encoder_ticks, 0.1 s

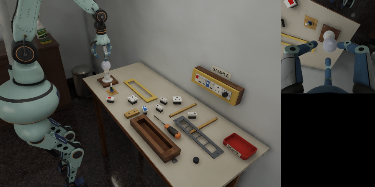R joints 6 9 119 1 45 -88, 385 -41 999, -1 0 -100, 16 99 0, 58, tips 0 -40 145, 30 18 143, -30 18 143. Torso joints 279. Base. Camera -70 -1150 1529, 45 69 -57, 83 -55 0
2117,2156,3399,2063,2559,1050,58,0,-40,145,30,18,143,-30,18,143,279,0,0,2048

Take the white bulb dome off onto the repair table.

2098,2171,3387,2062,2550,1077,67,0,-42,144,36,21,144,-36,21,144,279,0,0,2048
